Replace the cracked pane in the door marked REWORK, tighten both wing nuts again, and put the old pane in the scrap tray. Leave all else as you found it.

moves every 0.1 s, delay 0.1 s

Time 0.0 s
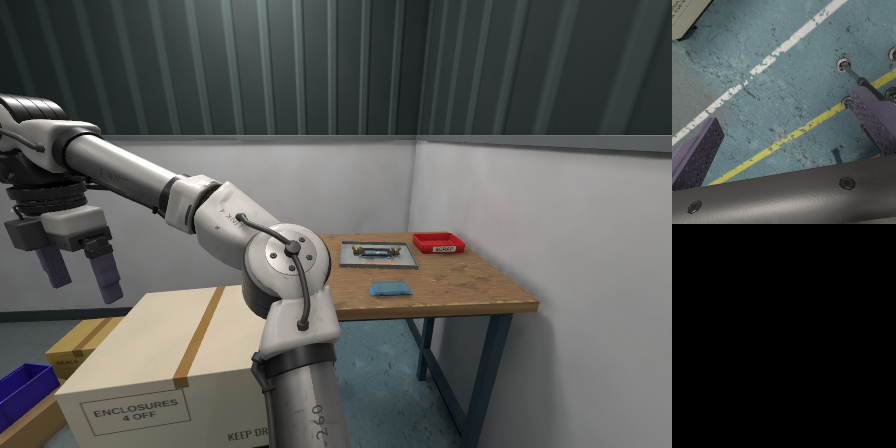C520 R408557331500600500594500467110e487537313 E519519

hold
R500498500
R500492500e500492500
R500483500e500483500
R500476500e499477499
R500474500e498477498
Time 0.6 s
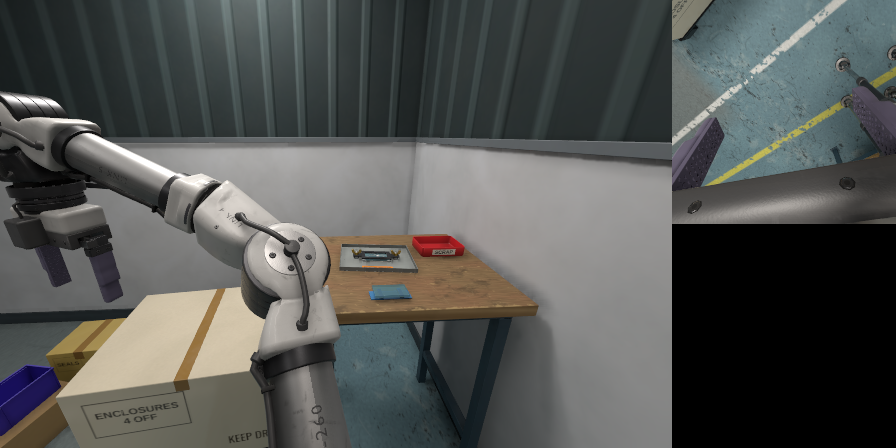C520 R408556332500600500594500467110e486537313 E519519

R500477500e499479499
R500479500e499479500
R500480500e500479500
R500480500e500480501
R500480500e500480501
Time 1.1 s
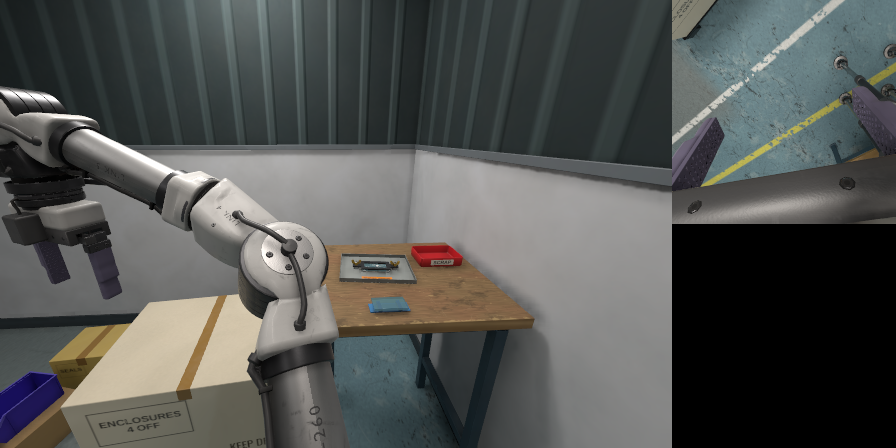C520 R408555331500600500594500467110e486536312 E519519

R500483500e502480501
R500489500e503484502
hold
hold
hold
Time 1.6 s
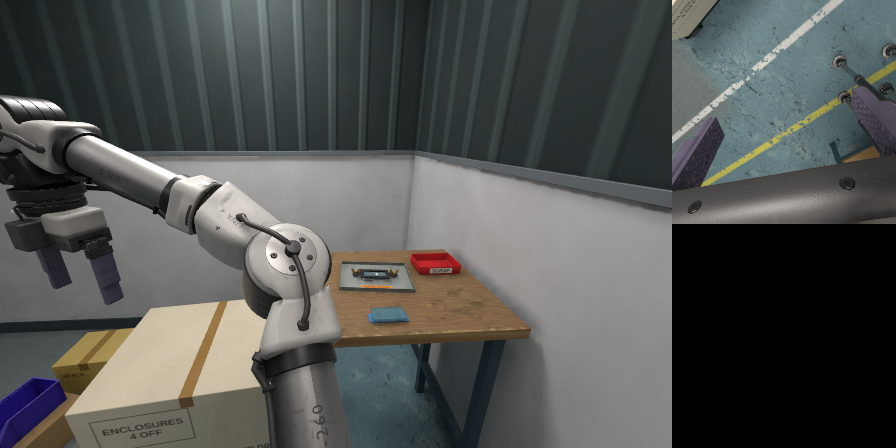C520 R408557332500600499594499467110e487537313 E519519

hold
hold
E496507
E483529
E465560
E450585
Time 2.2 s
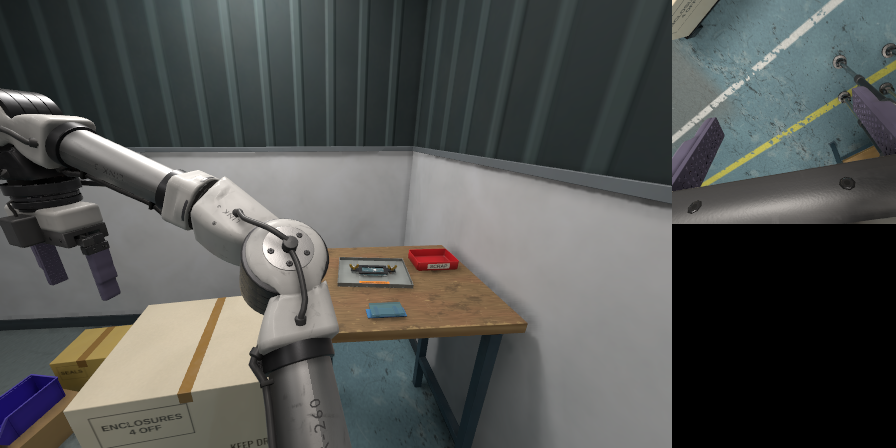C523 R404555328500600500595500470110e484536313 E517522

E447592
E457575
hold
hold
hold
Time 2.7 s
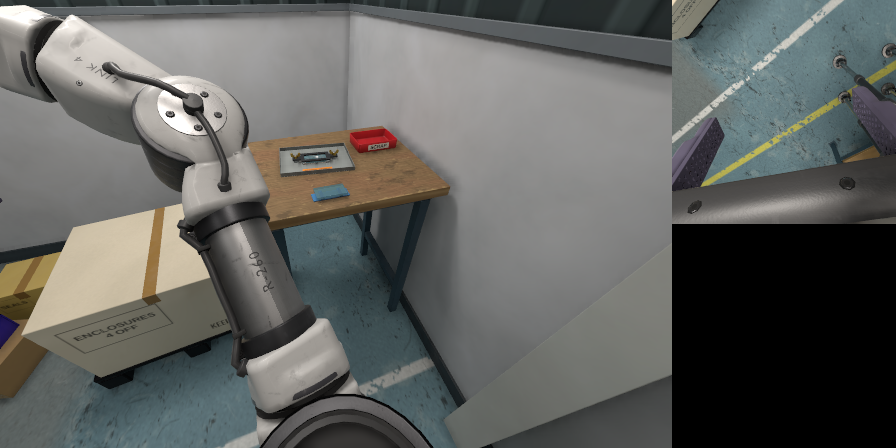C545 R384546308500600500600500492110e465526309 E504544

hold
hold
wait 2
B502500500
B508500500
B518500500
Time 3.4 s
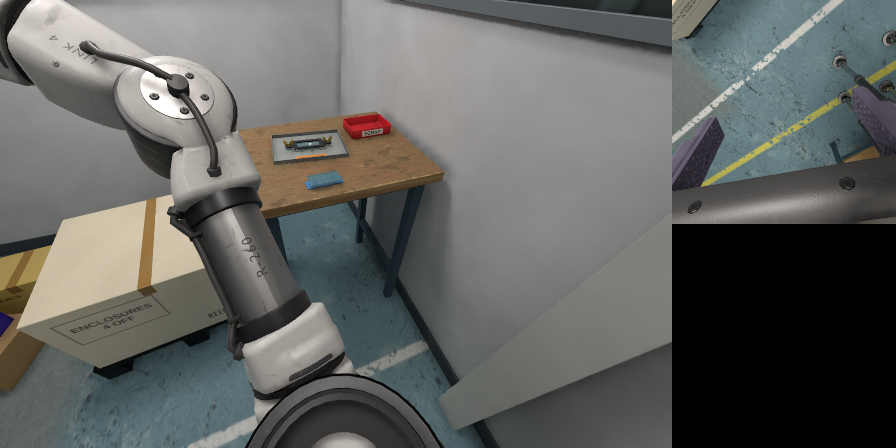C546 R384546307500600500600500492110e465526310 E504545

B530500500
B540500500
B548500500
B555500500
B562500500
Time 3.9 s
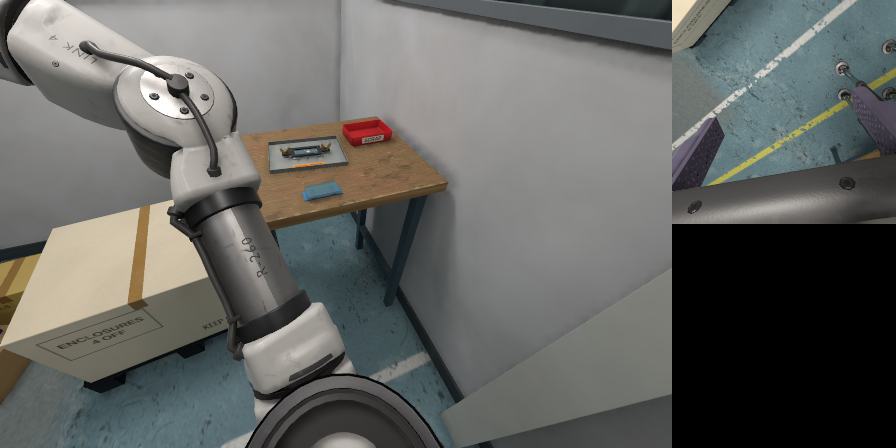C546 R384546307500600500600500492110e465526313 E504545

B566500500
B569500499
B570500499
B570500500
B567500500
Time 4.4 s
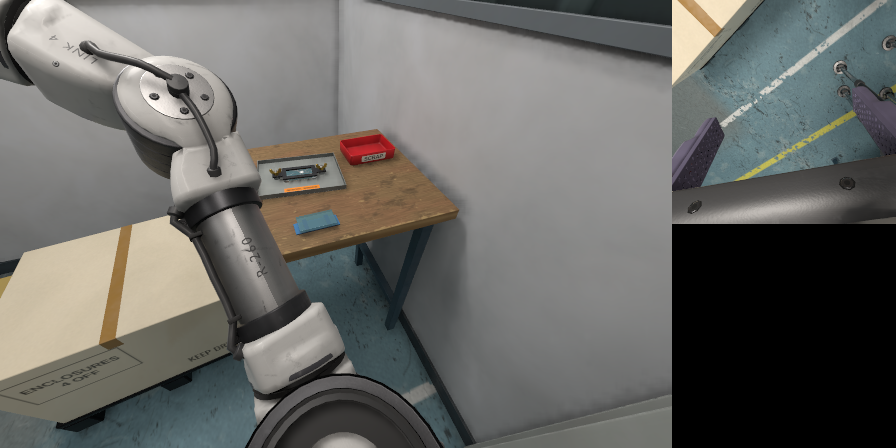C546 R384546307500600500600500492110e465526313 E504545

B563500500
B558500500
B552500500
B544500500
B535500500
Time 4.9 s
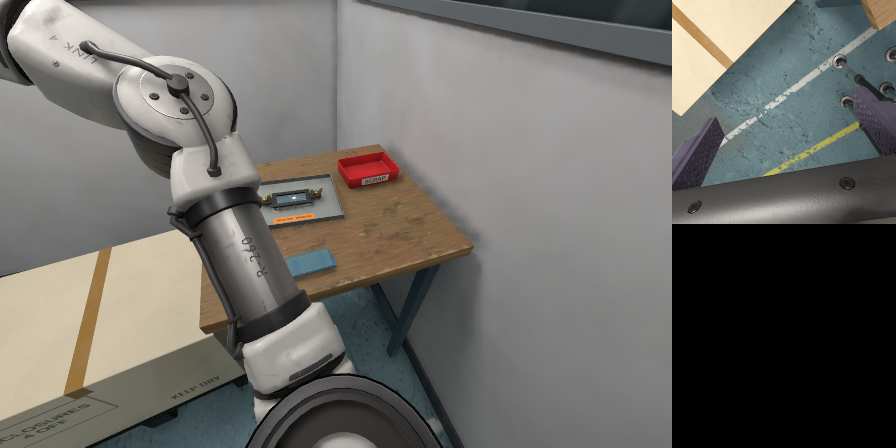C546 R384546307500600499600500492110e465526311 E504545

B525500500
B514500500
hold
hold
hold
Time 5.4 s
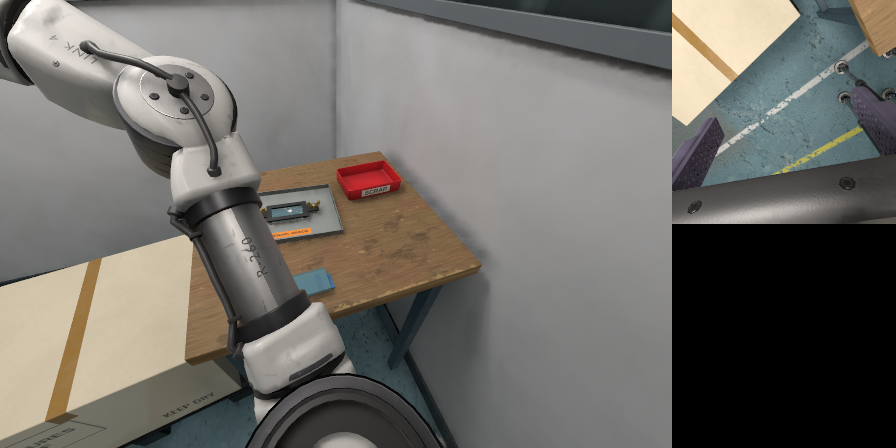C546 R384546307500600499600500492110e464526309 E504545

hold
hold
hold
hold
R504503504500507500460
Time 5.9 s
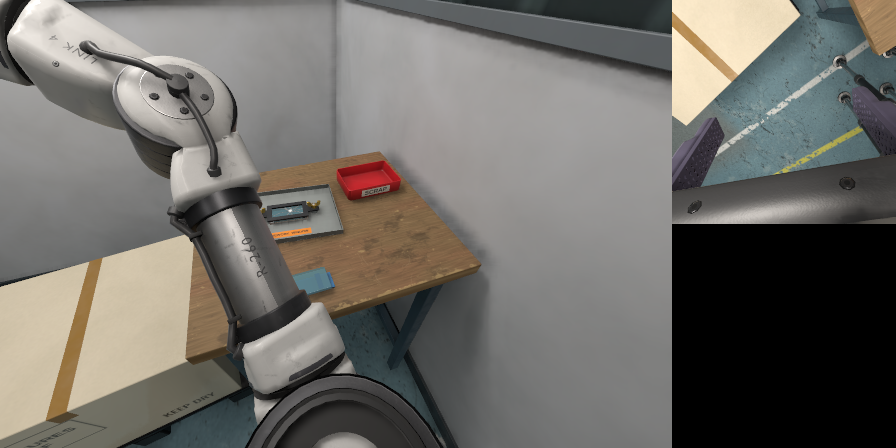C546 R384546307500600500600500492110e464526309 E504545

R508507509500515501460
R516513517500529501460
R522519524500541500500e527508519
R528523529500551500460e532510521
R530525531500555500460e536508518
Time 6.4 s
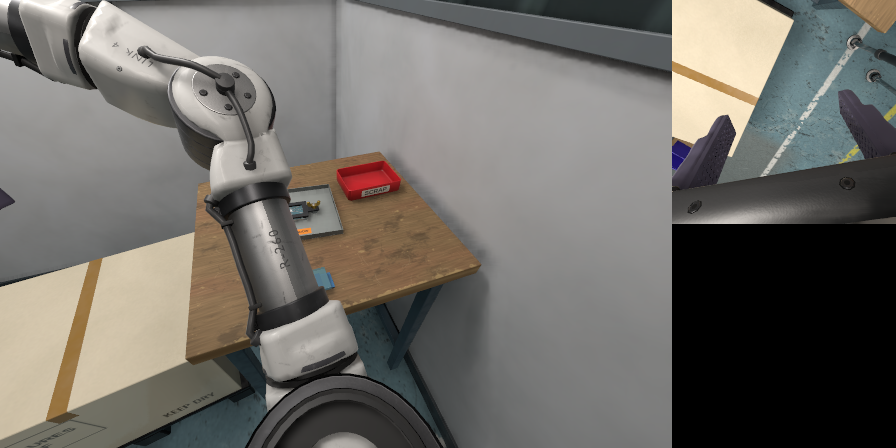C546 R393554316500600500579500439074e476529317 E504545

R531525532499557500470e536511517
R531525532499558500500e535509514
R530526533500558500500e534511513
R531526533500558500500e533512512
R531526532500557500500e533508508
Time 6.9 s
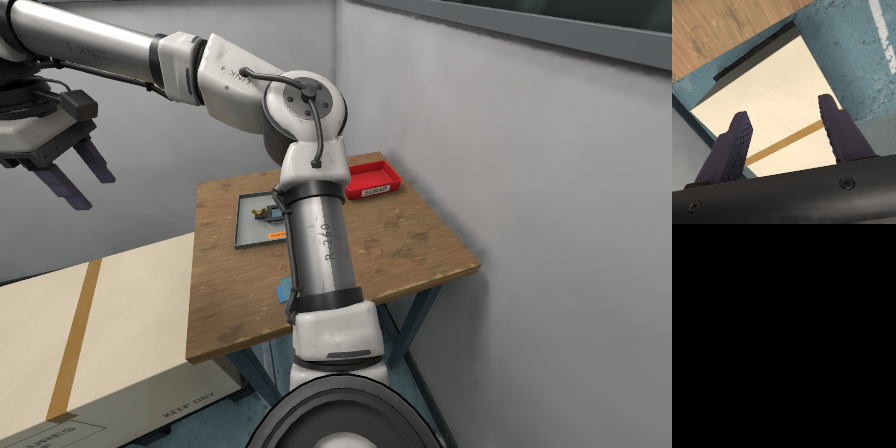C546 R409567333500600500486500401044e495534324 E504545

R531526532500557500500e531510507
R530525532500558500500e529513506
R530526533500558500500e528509503
R531525532500557500500e528506501
R531525532500557500500e526513504
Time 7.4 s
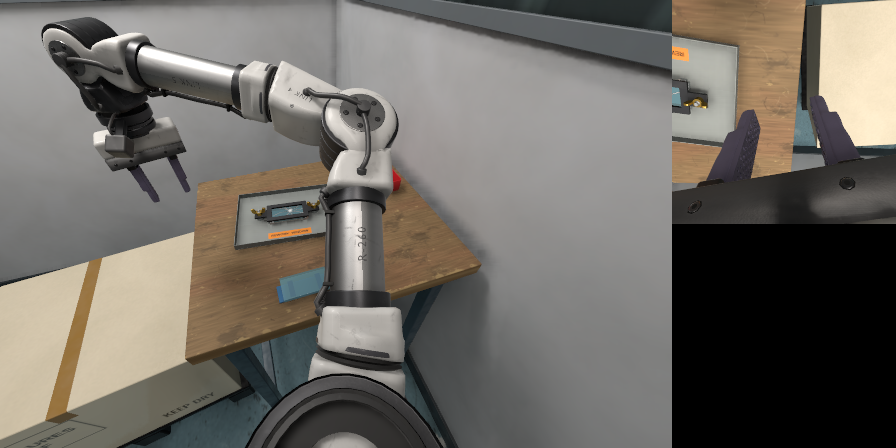C546 R425581350500600500407500462044e511538327 E504545

R531526532500558500500e524513503
R531526533500558500500
R531525533500557500500e520506498
R530524532500557500500e519514501
R529524530500554500500e517515502
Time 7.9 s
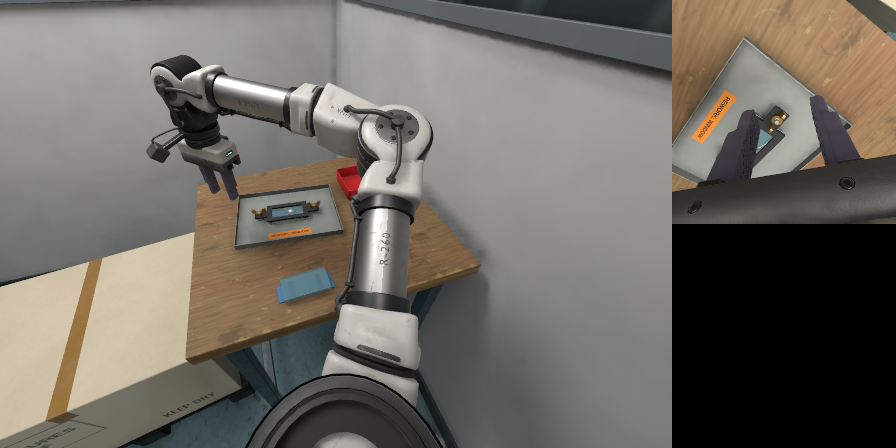C546 R442594367500600500421500561044e522545328 E504545

R526522527500548500500e513509500
R519516520501535500500e509504499
R511509512501522500500
R505504505500511500500
hold
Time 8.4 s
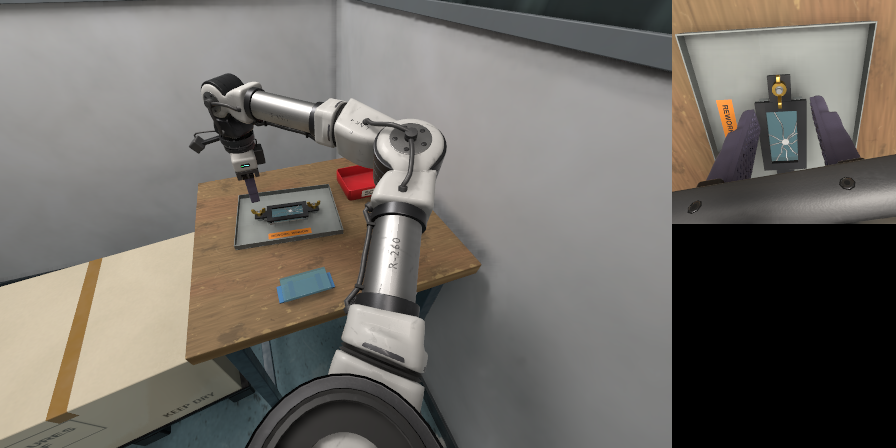C546 R451601376500600500467500594044e526547327 E504545

hold
hold
hold
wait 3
R500508498
R500517497
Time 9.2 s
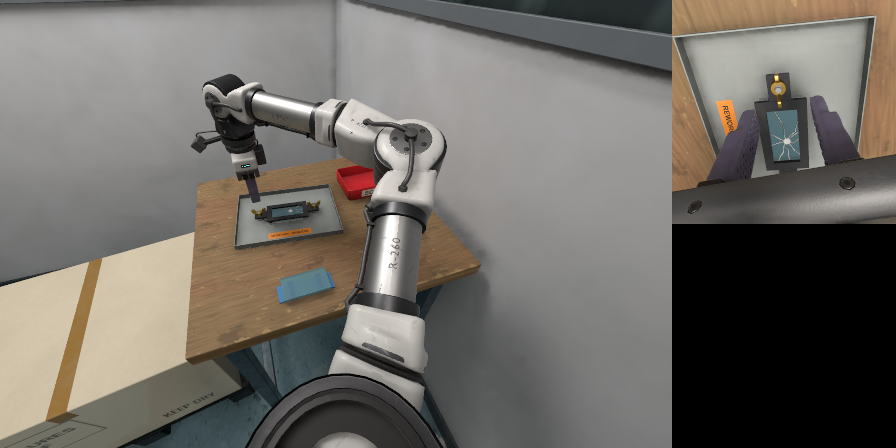C546 R450603376500600500467500594044e526548328 E504545

R500526497500501500500
R499529497
R499527497
R500521499
R500511500
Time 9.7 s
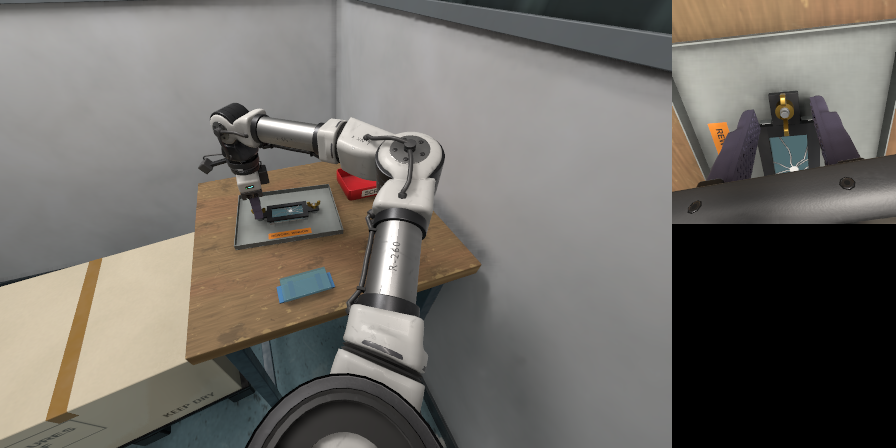C546 R450616374500600500467500595044e528553329 E504545

hold
hold
R501500500
R502500501500500500460
R501500501500500500460
R500500500500500500460
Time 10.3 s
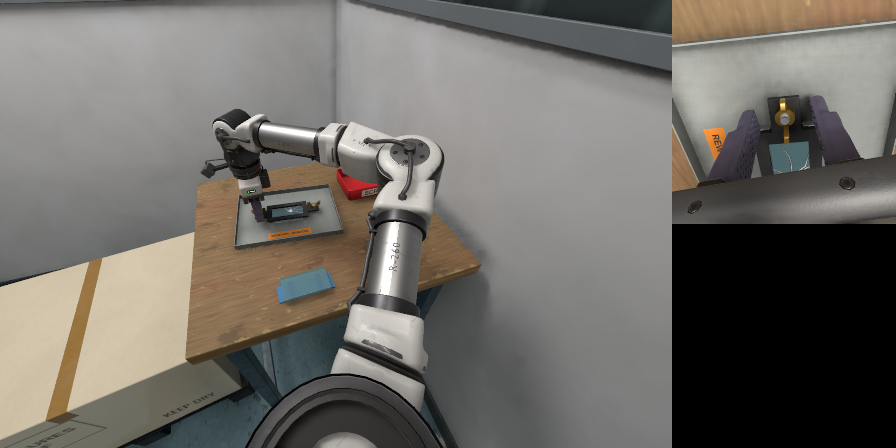C546 R451617375500600500467500595044e528554329 E504545

hold
R500500500500500500470
hold
R501499500500496500500
R501499500500476500500
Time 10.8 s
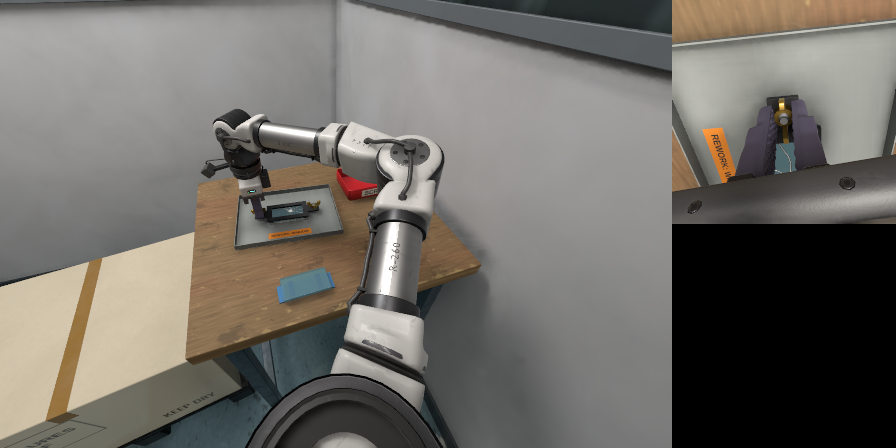C546 R451617375500600500467500594015e528554329 E504545

R500499500500453500500
R500499500500441500500
R500499500500439499500
R500499500501439499500
R500499499500439500500
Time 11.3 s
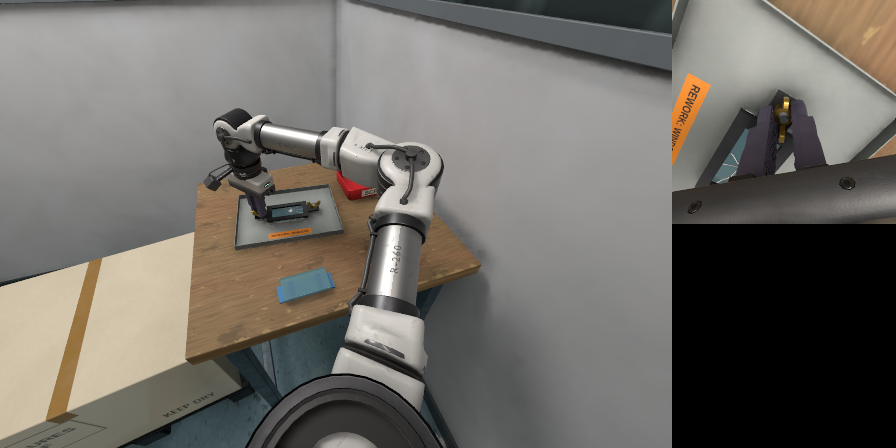C546 R451617375500600500406500534014e529558330 E504545

R500499499500439500500
R500499500500439500500
R501499500500440500500
R501499500500440500500
R501499500500439499500
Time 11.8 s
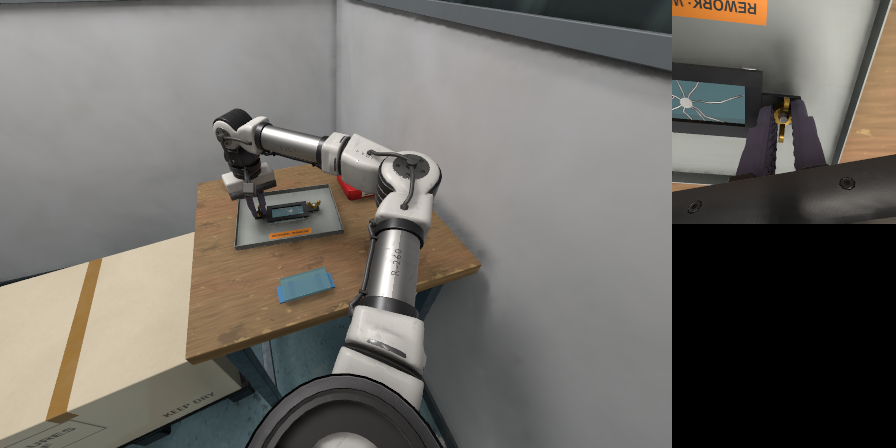C546 R451617374500600500427500432014e529562330 E504545

R501499500500439499500
R501499500500439500500
R501499501500439500500
R500499501501439500500e501509501
R500499500501439499500
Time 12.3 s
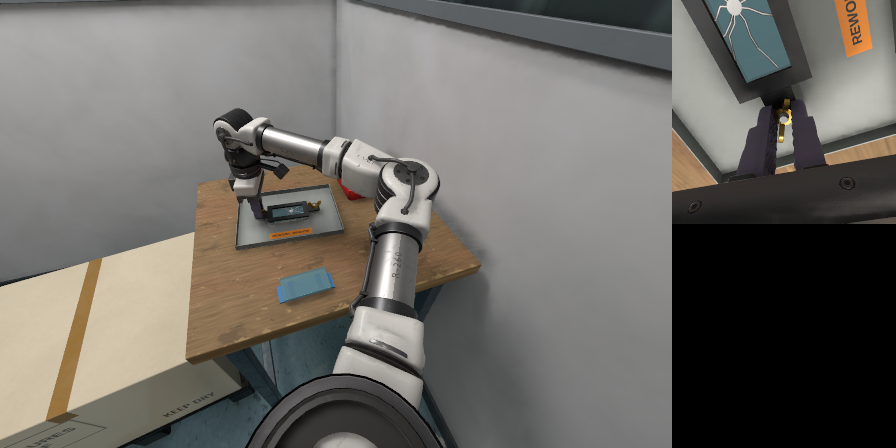C546 R451617374500600500528500404014e529565331 E504545

R500499500501439499500
R500499500500439500500
R500499500500439500500
R500499501500439500500
R499499501500439500500
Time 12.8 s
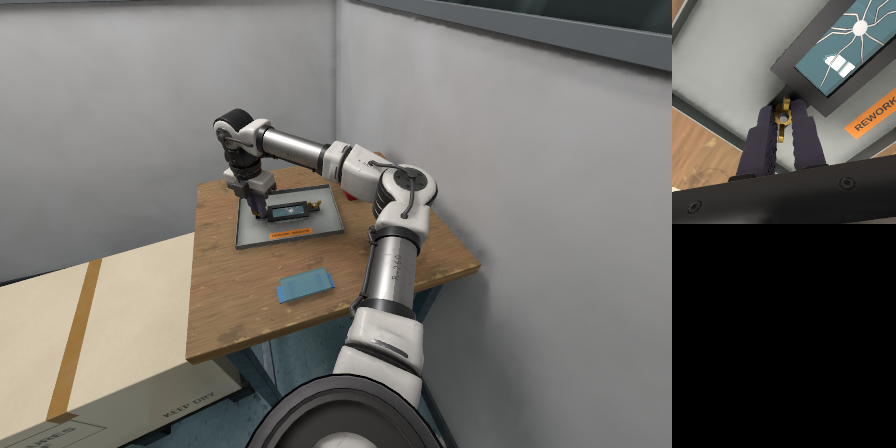C546 R451617374500600500598500482014e529568331 E504545

R499499500500439499500
R499499499501439500500
R499499499500443500530
R499499499500463500500
hold
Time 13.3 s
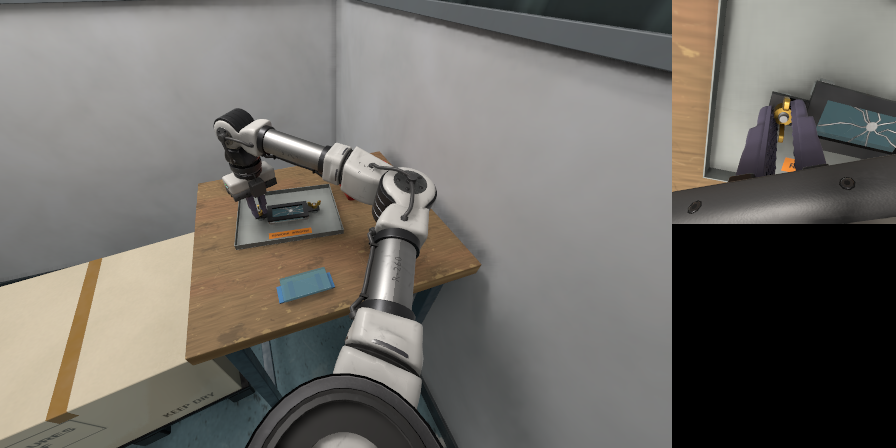C546 R451617375500600500565500576014e529569331 E504545

R500500500
hold
hold
hold
hold
R500500500500522500500
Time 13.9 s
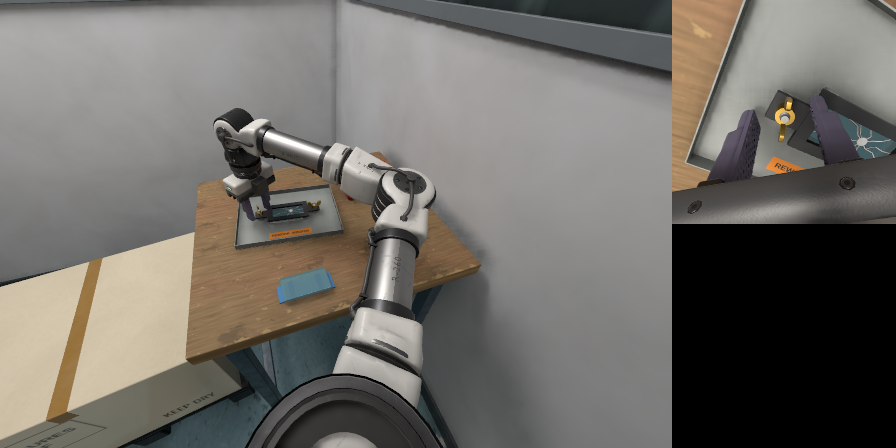C546 R451616375500600500561500579044e529569332 E504545

R500500500500544500500e500501500
R500500500500553500500
R500501500500554500500
R500500501500554500500
R500500500500554501500
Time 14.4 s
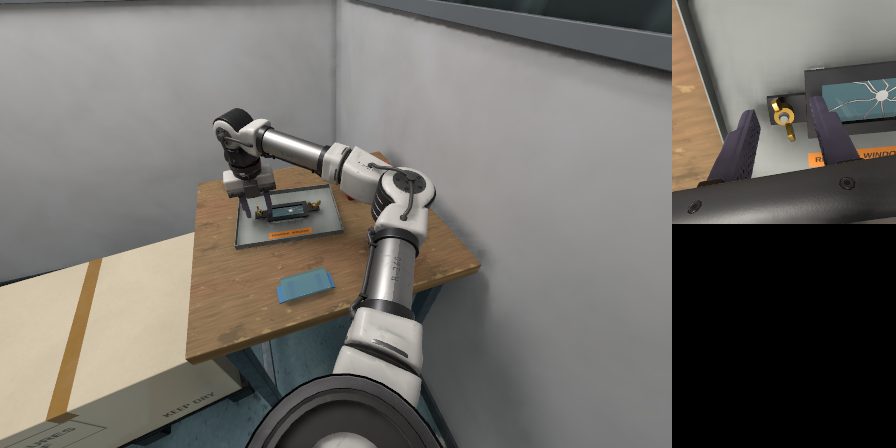C546 R451617375500600500599500512044e529568331 E504545

R500500500500554501500
R500500500500555501500
R500500500500555500500
R500500500500554500500
R500500500500554500500
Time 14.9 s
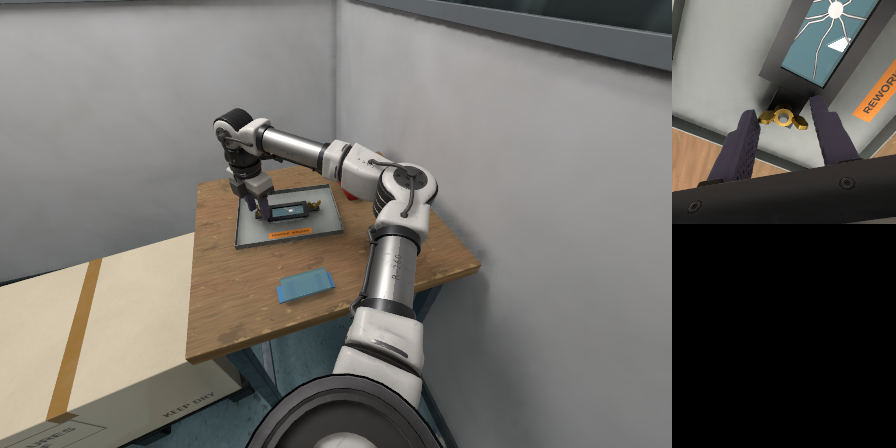C546 R451617375500600500565500424044e529566331 E504545

R500500500500554501500
R500500500500554501500
R500500500500554501500e502499499
R500500500500555500500
R500500500500551500460
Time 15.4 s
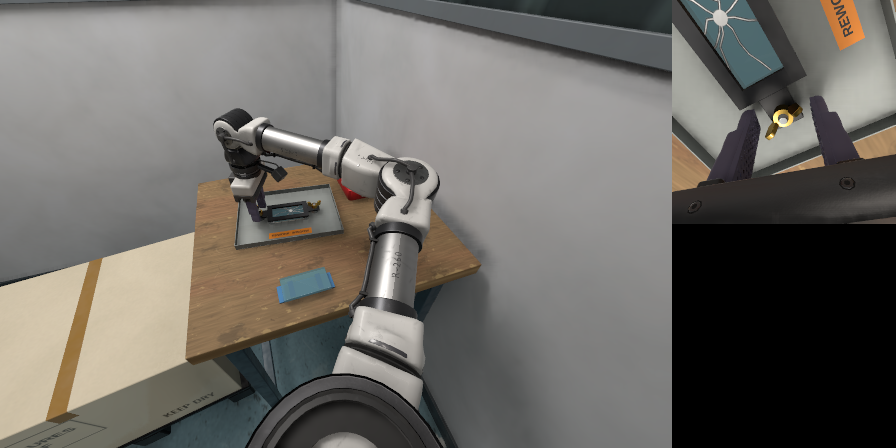C546 R451617375500600500472500404044e529564331 E504545

R500499500500532500460
R500500500500512500460
R500500500500502500460
R500500500
hold
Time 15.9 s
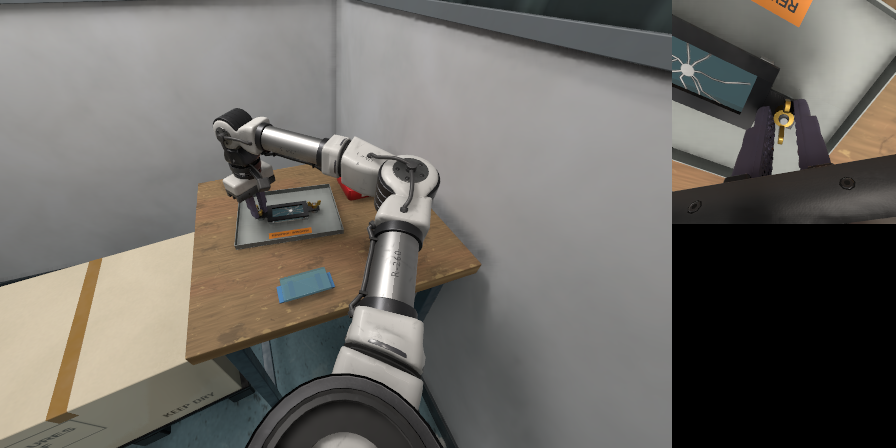C546 R451617375500600500438500422014e529563331 E504545

R500500500500496500500
R500500500500478500500
R500499500500458500500
R500499500500447500500
R500499500500445500500
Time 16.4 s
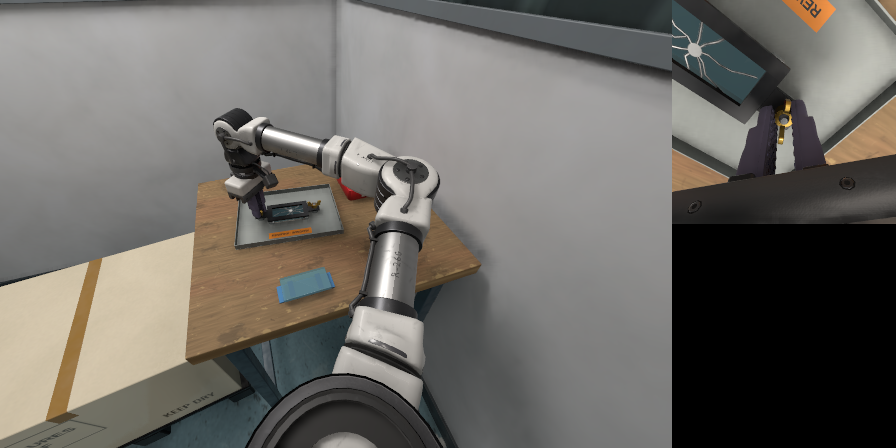C546 R451616375500600500474500404014e529564331 E504545

R500499500500445500500
R500499500500445499500
R500499499500445499500
R500499499500445500500
R500499499500445500500
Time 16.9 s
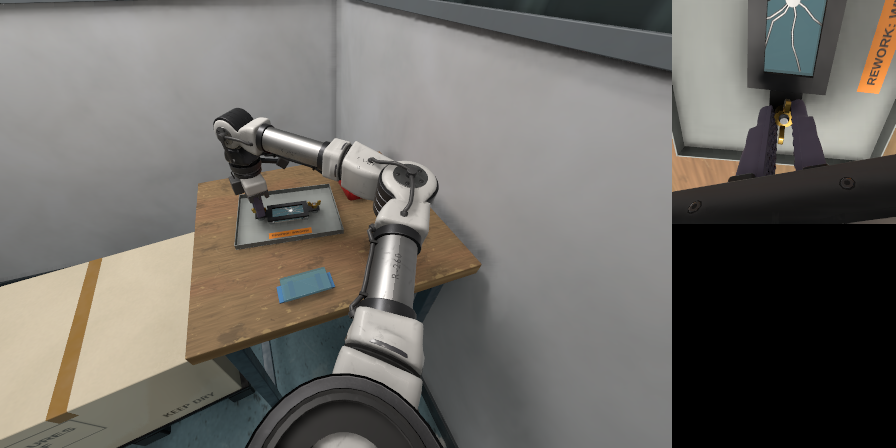C546 R451616375500600500567500426014e529566331 E504545

R500499500500445500500
R500499500500445499500
R500499500500445499500
R500499500500445499500
R500499500500445500500
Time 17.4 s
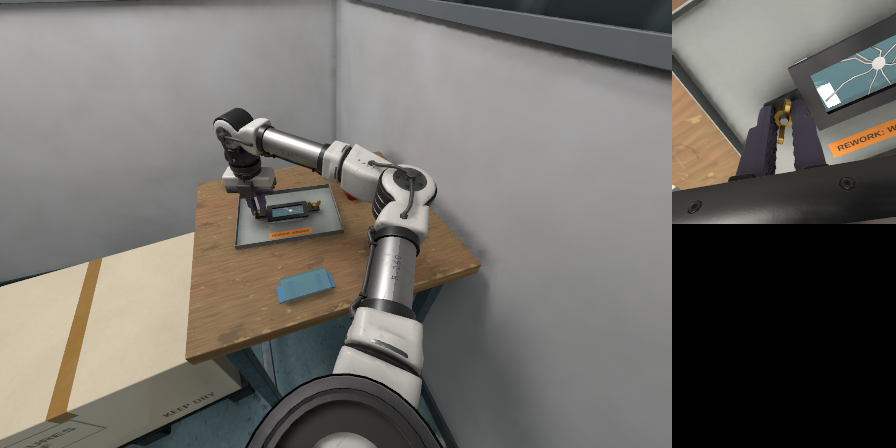C546 R451616375500600500599500516014e529568331 E504545

R500499500500445500500
R501499500500449500530e499505501
R501499500500468500500
R501499500501487500500
hold
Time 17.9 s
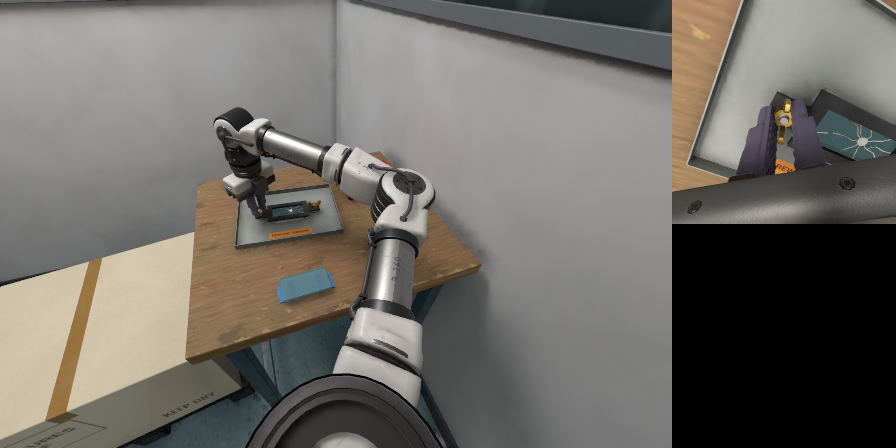C546 R451616375500600500559501581014e529569332 E504545

hold
hold
hold
hold
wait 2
R499501500499525500500
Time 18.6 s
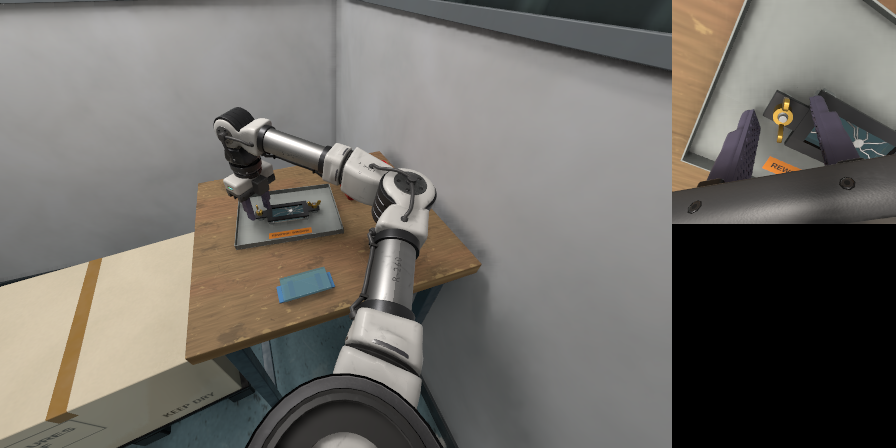C546 R451616375500600500558500581044e529569331 E504545

R499501499499549500500
R499500499500559500500
R500500500500560500500
R500500500500560500500
R500500500500560501500e500498500
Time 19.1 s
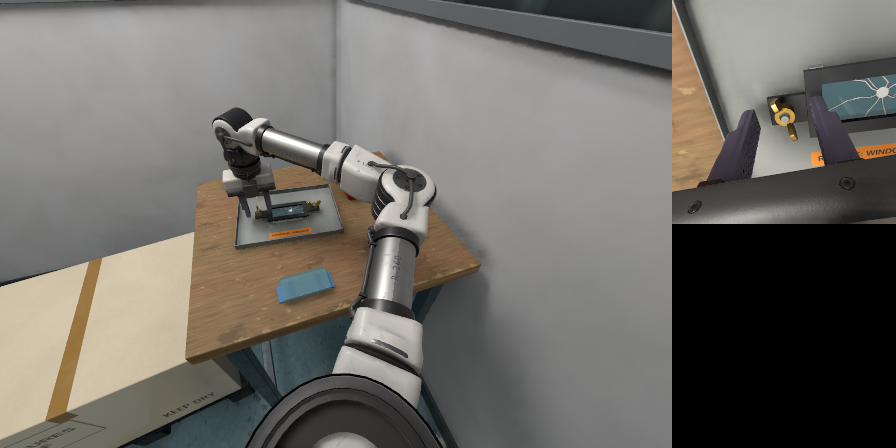C546 R451616375500600500600500506044e529567331 E504545

R500500500500560501500
R500500500500561501500
R500500500500561500500
R500500500500560500500
R500500500500560500500
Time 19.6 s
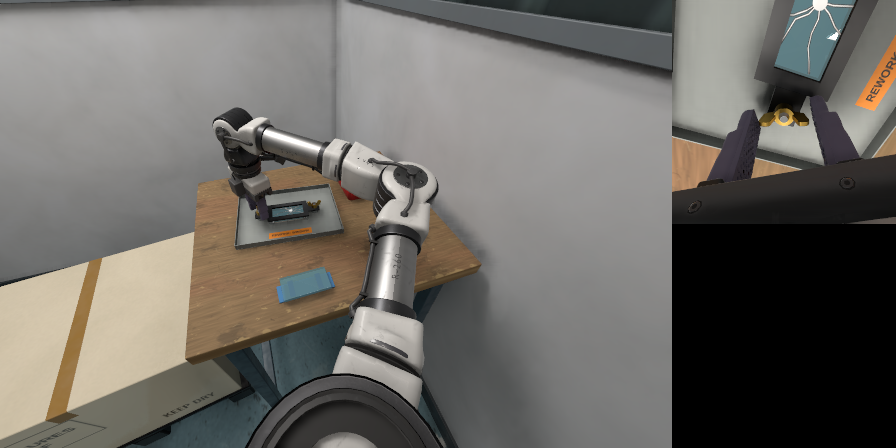C546 R451616375500600500552500414044e529565331 E504545

R500500500500560501500e500498500
R500500500500560501500
R500500500500560500500
R500500500500561500500
R500500500500561500500
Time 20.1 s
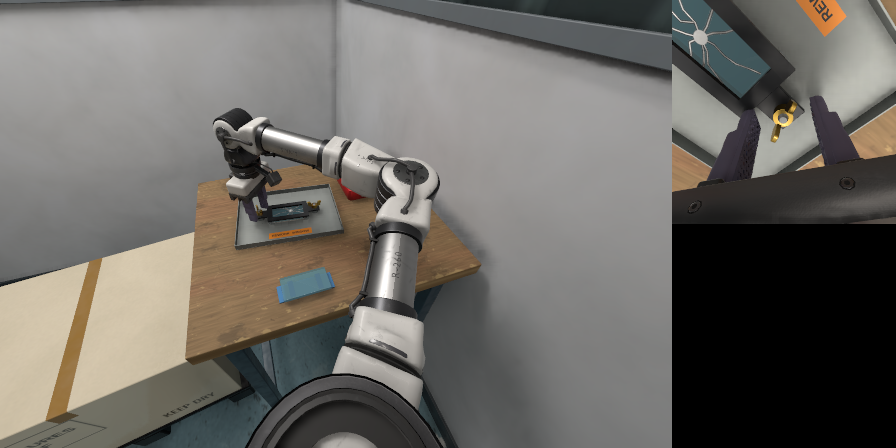C546 R451616375500600500448500415044e529562331 E504545

R500500500500560501500
R500499500500560501500
R500500500500560500500
R500500500500560500500
R500500500500560500500
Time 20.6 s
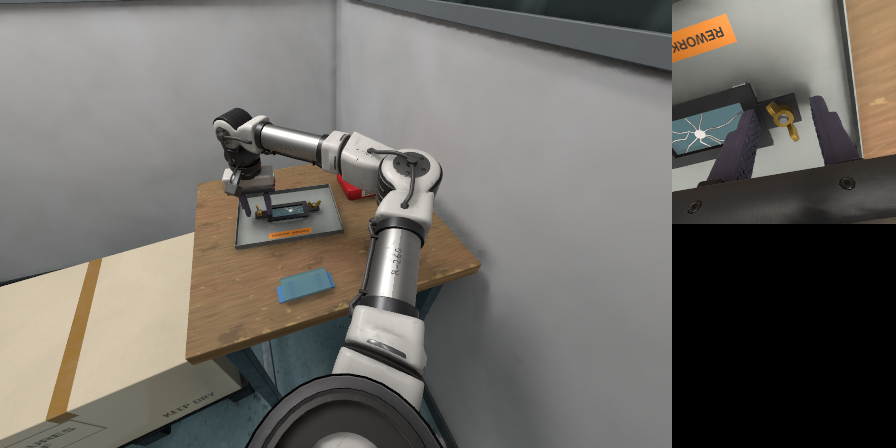C546 R450616375500600500400500507044e529558330 E504545

R500500500500560501500e500495499
R500500500500560501500
R500500500500560500500
R500500500500561500500
R500500500500558501500
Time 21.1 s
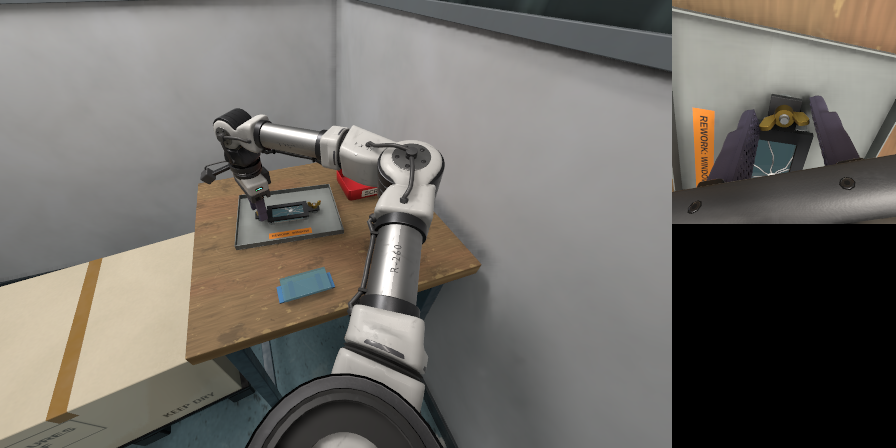C546 R451616375500600500460500592044e528554329 E504545

R500500500500545500500
R500500500499529500460
R500499500500514500460
R500500500500505500460
R500500500
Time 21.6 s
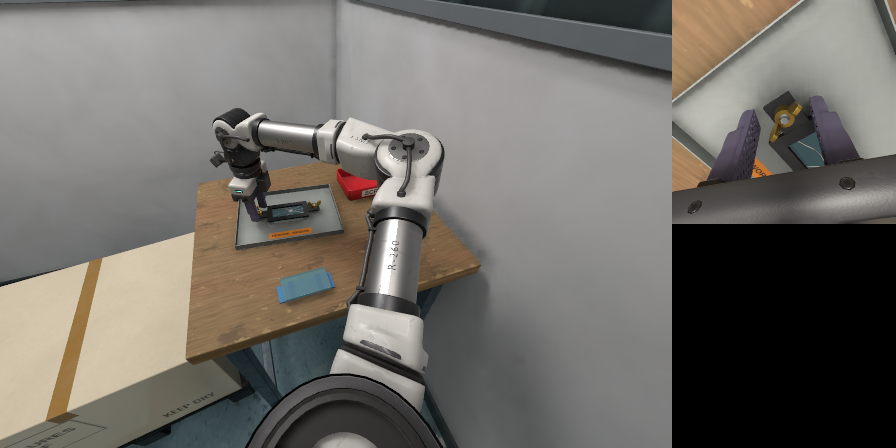C546 R451616375500600500518500598044e528551328 E504545

hold
R500500500500499500472
hold
hold
R500500500500496500500
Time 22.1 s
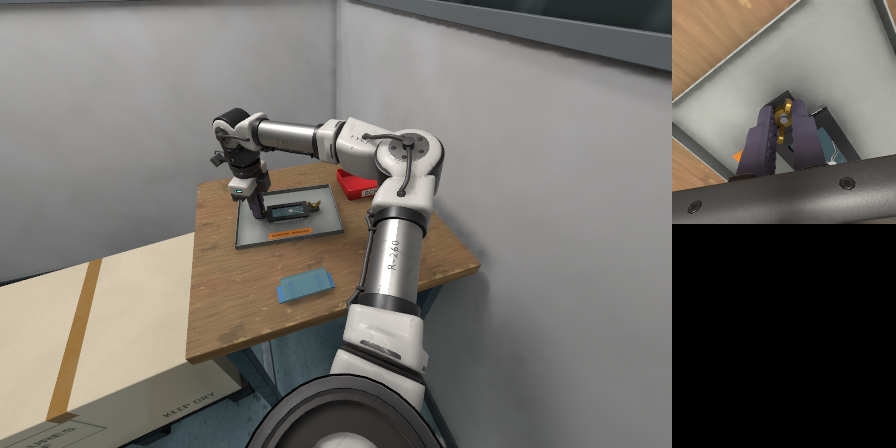C546 R451616375500600500518500598014e527551328 E504545

R500500500500475500500
R500500500500452500500
R500500500500441500500
R500500500500439500500
R500500500500438500500
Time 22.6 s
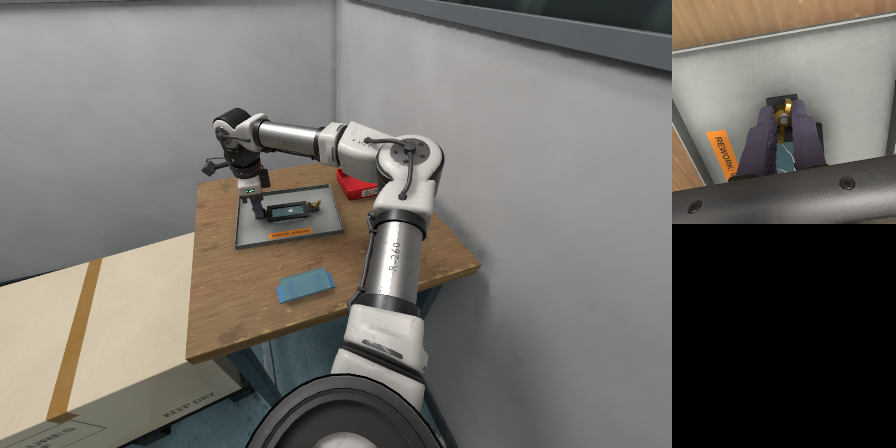C546 R451616375500600500453500588014e528555329 E504545

R500500500500438500500
R500500500500438500500
R500500500500438499500e501512502
R500500500501438499500
R500500500501438500500
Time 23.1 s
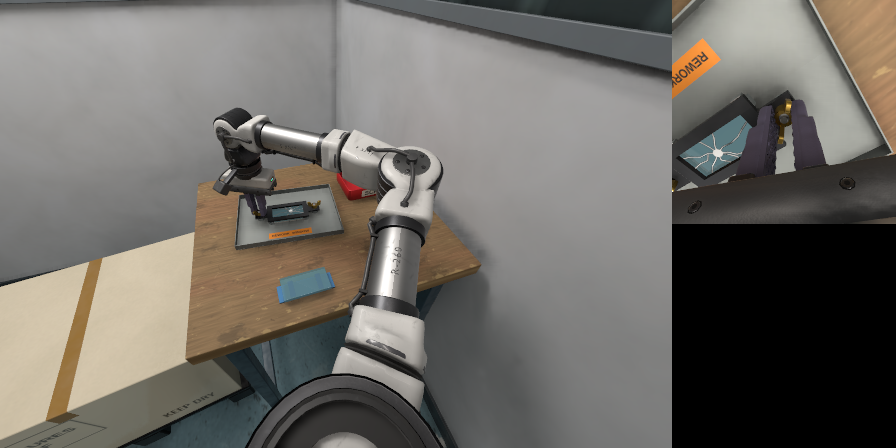C546 R451616375500600500400500495014e529560330 E504545

R499500500500438500500
R499500500500438500500
R499500500500438500500
R499500500500438500500
R499500500500438500500
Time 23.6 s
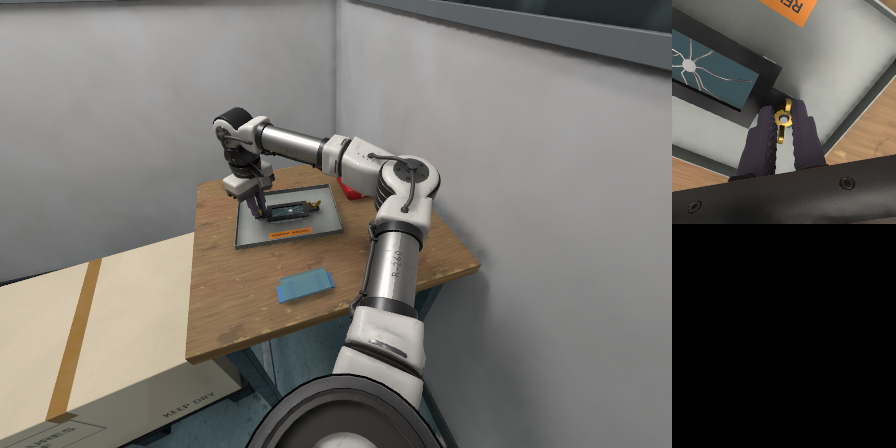C546 R451616375500600500461500408014e529564331 E504545

R499500500500438499500
R499500500501437499500
R499500500500437500500
R499500500500438500500
R499500500500438500500
